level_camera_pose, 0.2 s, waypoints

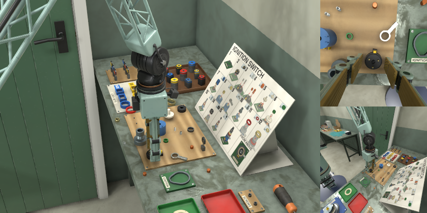R -37 904 1113, 0 100 0, 18 0 -98, 60. Base. Camera 938, -1 55 83, 100 2 0
R491726528500600500518500402060 B500500500

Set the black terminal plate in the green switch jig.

hold
